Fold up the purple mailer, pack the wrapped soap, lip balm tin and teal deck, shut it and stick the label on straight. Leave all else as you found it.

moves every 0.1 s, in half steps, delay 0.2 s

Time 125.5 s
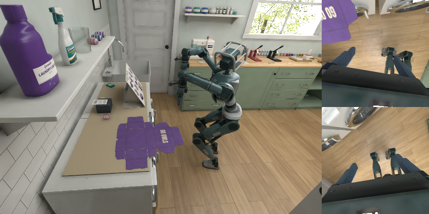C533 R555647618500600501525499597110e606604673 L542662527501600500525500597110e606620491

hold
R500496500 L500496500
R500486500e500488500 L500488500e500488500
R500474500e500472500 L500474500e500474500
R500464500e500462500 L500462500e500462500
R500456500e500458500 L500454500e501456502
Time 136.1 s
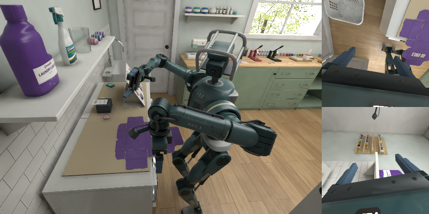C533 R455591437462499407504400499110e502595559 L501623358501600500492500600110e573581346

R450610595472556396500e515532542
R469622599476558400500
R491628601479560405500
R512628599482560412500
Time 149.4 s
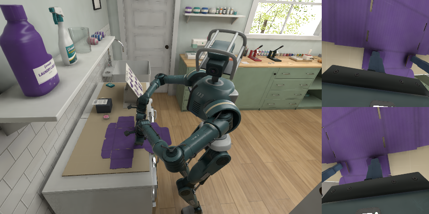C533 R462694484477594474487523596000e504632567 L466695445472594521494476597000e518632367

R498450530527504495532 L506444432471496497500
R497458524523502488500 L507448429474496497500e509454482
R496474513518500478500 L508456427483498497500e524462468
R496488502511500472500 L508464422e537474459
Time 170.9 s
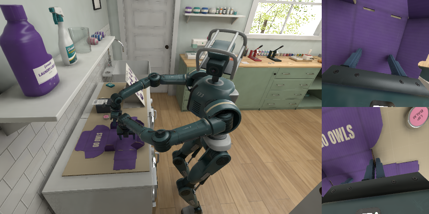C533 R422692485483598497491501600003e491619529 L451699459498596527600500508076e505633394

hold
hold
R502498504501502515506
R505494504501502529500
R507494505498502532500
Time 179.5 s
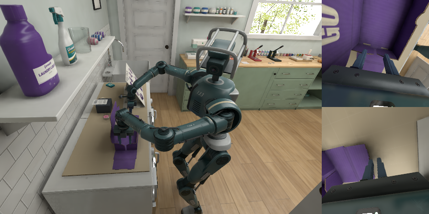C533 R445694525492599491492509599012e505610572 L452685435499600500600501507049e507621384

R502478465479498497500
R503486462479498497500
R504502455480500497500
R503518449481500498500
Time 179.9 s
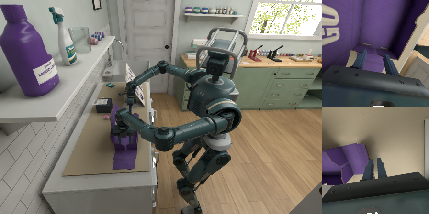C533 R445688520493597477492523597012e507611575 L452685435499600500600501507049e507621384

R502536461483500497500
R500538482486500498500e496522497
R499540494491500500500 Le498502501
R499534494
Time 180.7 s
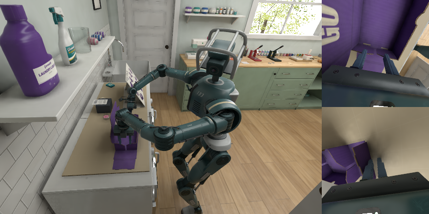C533 R446697511494592462493538592013e506618573 L452685435499600500600501507049e507620384

R503468474487498497500
R503472474486500498519
R503476471484500499500
R502480465483498497512
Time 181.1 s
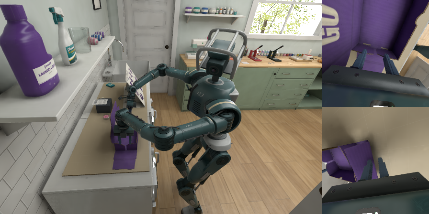C533 R446690507494590456493543590024e506617574 L452685435499600500600501507049e507620384

R504484460483498497500
R504486455486500498500
R507490452490500498500
R506494450
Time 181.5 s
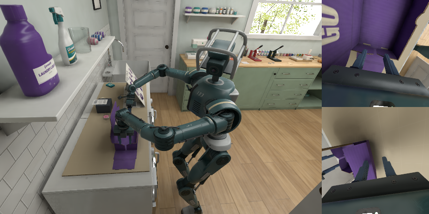C533 R446686499495583445493555584040e506619574 L452685435499600500600501507049e507620384

R507498452504498500500e478484471
R505500457511498499497
R503500474
R502504490503500501500
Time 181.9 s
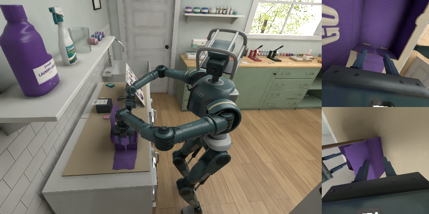C533 R447684490495583445493555583039e503616568 L452685435499600500600501507049e507621384

R499504498
hold
hold
hold
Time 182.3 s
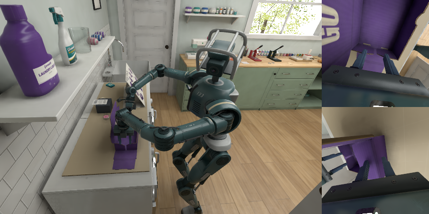C533 R448684487495584446493553584037e502616568 L452685435499600500600501507049e507621384

R496508497513504507500
R494512496523508515497
R491512496525508519500
R488514499526510520500
R489516501525510523500
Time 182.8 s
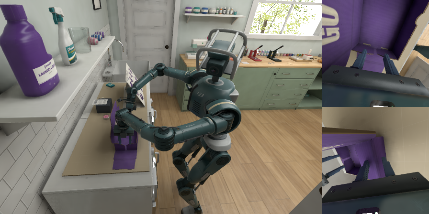C533 R447685487487589456492544590035e501610565 L452685435499600500600501507049e507621384

R487514502523508524500
R488514504523506524500e489478470
R488512504523506524497e489494474
R488518506523506524500
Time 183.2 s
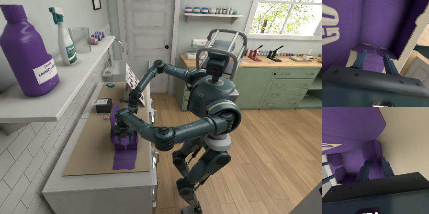C533 R445687486469591473492526596035e498603558 L452685435499600500600501507049e507620384

R485522510526504525505
R482526514528504524500
R479530515528504524505e485518463
R479532520528504524500e486528469
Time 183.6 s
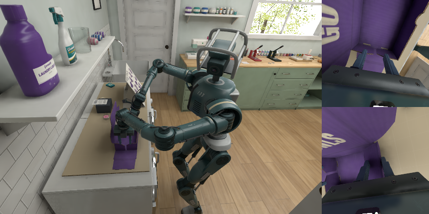C533 R444687486451586487490509599034e496602552 L452685435499600501600501507048e507620384

R484520513524500526508e488530472
R484518513526500525500e490540480
R483520515523500524500e492546484
R487516514514500515500e496528493
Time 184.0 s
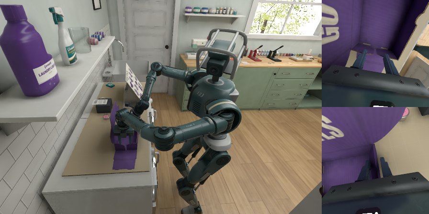C533 R441691487435576502491489599029e494609546 L452685435499600501600501507048e507620384

R493510513507502505490
hold
R494504514504504500491
hold
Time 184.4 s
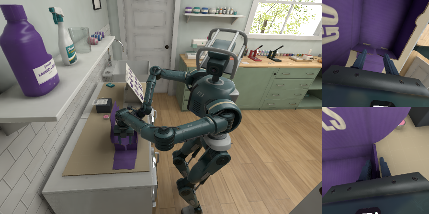C533 R440692487428569507491481598022e493612545 L452685435499600501600501507048e507620384

hold
hold
hold
hold
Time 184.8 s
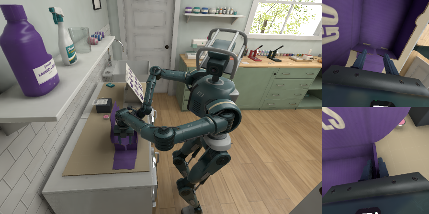C533 R440693487428569506491481598018e493613545 L452685435499600500600501507048e507620384

R494506505504504500508
R495510503
R495518503504502500500
R495524503
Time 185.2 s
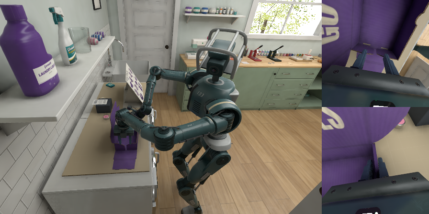C533 R440693487428569507492481598019e493613545 L452685435499600500600501507048e507620384

R496532502504502498508
R496536502
R496540500
R496540500501498502500
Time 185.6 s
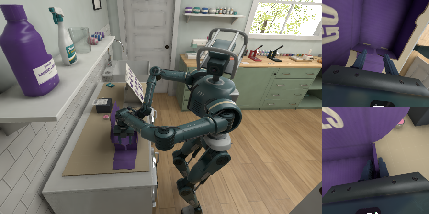C533 R440694488429570509493480598020e493614544 L452685435499600500600501507048e507620384

R496540500501498502508
R493538499502498504510
R493536499501498506504
R494534501501500506500
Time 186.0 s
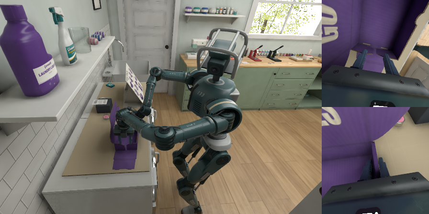C533 R440695488430571509492480598025e493614544 L452685435499600500600501507048e507620384

hold
hold
hold
R492508506502502508505e498502496 Le501506497
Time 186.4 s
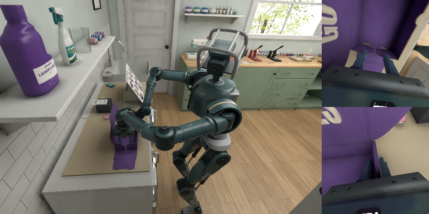C533 R441695487430571508491480598025e493614544 L452685435499600500600501507048e507620384

R492486511e501486502
R492486511502502508500e502494508
R494496505501500506497e500502504 Le500516500
R496504502 L506524499
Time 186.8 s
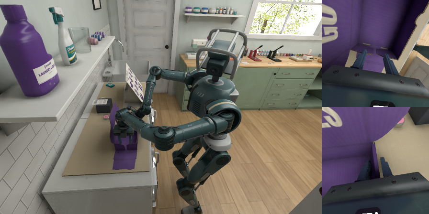C533 R440693488429570508492480598030e493612545 L452684435499600500600501507049e507620383

hold
hold
hold
R496502502500500500486
hold
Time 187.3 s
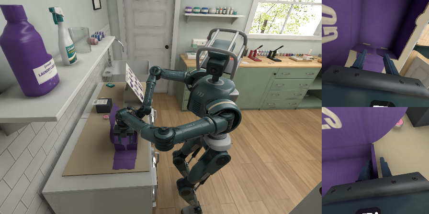C533 R440693488428569508492479598027e493613545 L452684435499600500600501507049e507621383

hold
hold
hold
hold
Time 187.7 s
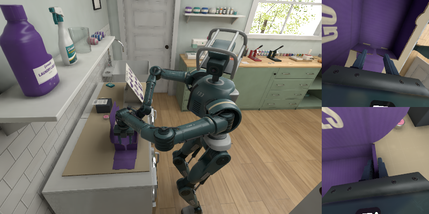C533 R440693488428570507491480598016e493613545 L452685435499600500600501507049e507621383

R496506505
R496510502
R496516502
R496524502
R497530504
R497536504504502498508
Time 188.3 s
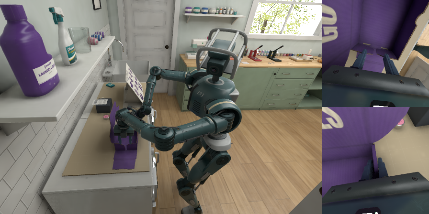C533 R440693488428569507491481598016e493613545 L452684435499600500600501507049e507621384

R497542504
R496544502
R496542502503500501508
R496540502504500503510
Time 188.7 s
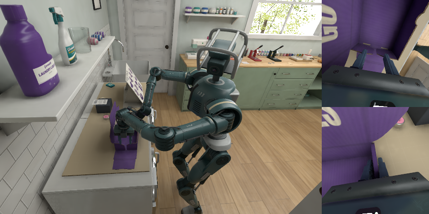C533 R440694488429570508492481598018e493615545 L452684435499600500600501507049e507621384

R496536502502500504507
hold
hold
hold
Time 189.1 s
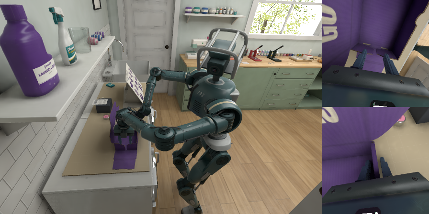C533 R440695488430571508492481598025e493615545 L452684435499600500600501507048e507621384

hold
R496510500502500508497e497502490 Le503508496
R496492497501500506495
R498488496490500503500
R498490496479500499500 L507518496499498498500
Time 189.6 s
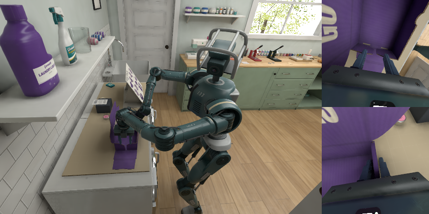C533 R440695488430571508491480598020e493613544 L452685435499600500600501507048e507621383

R500494500473502496500 L517490485499490498500
R502496499475502495500 L528462470500476500465
R504496498485500497500 L527454455503458505500
R502500499496500500480 L523472444504444507500
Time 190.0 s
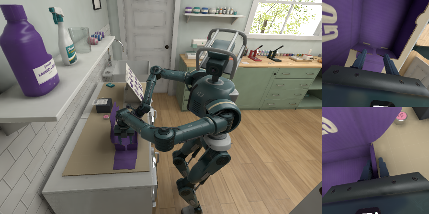C533 R440693488433574498492496600020e495614553 L455683433500600500599500513050e509619379

R500504500500500500500 L520490438503438505500
R499504498 L517494440503436505500e538490447
R500506500 L510500441503436505500
R500510500 L504508442504438503500
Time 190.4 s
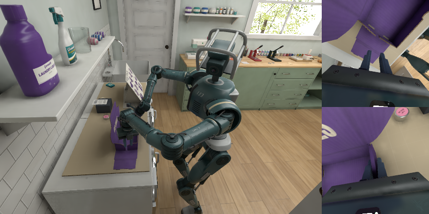C533 R441693488433574495492500600010e496614553 L460677420495600501584504553015e517616366

R500512500 L496520444505436502500
L486526446504436500500
L484528446504438500500
L484528447504438500500
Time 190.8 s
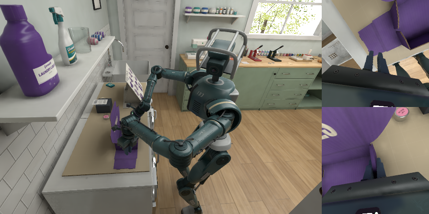C533 R441693487433574495492500600009e495614553 L460679407491600500549504587013e523618360

L484530446506436499500e511508490
L484528450507442501500e511504490
L489520470503464501500
L497514490
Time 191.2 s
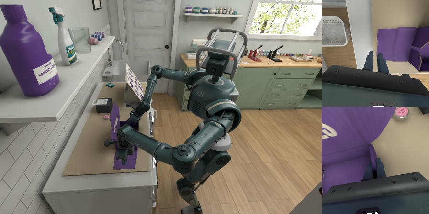C533 R441693487433574495492500600009e495614553 L457685395492600500502500600013e526621357

hold
hold
hold
L498502501
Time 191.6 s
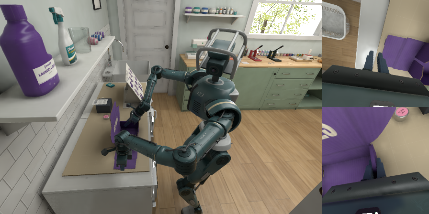C533 R441693487433574495492500600009e495614553 L456687393491600499492500600013e526621357

hold
hold
L496504502
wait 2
L500500500
hold
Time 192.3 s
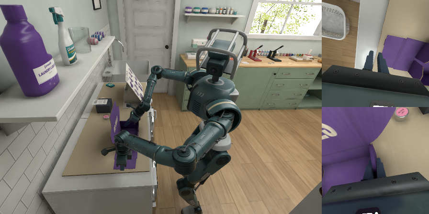C533 R441693487433574495492500600009e495614553 L456688393491600499492500600013e525621357

L496522502
L494560505
L494570505
L496548505
L498524505
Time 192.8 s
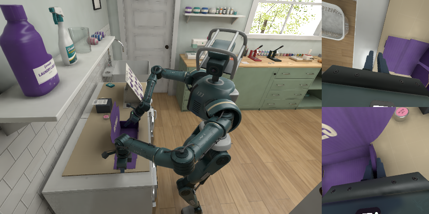C533 R441693487433574495492500600009e495614553 L455697394492600499492500600013e524626359

L499508512
L498504514
L497504517
L498504514
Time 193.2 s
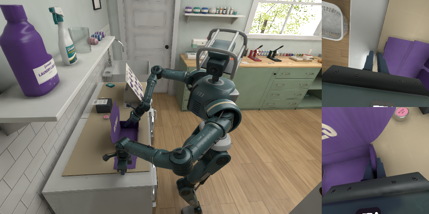C533 R441693487433574495492500600009e495614553 L455700396491600499492500600013e523627360

hold
L498496510504502500500
L499480512512502501500
L499468516516502501500
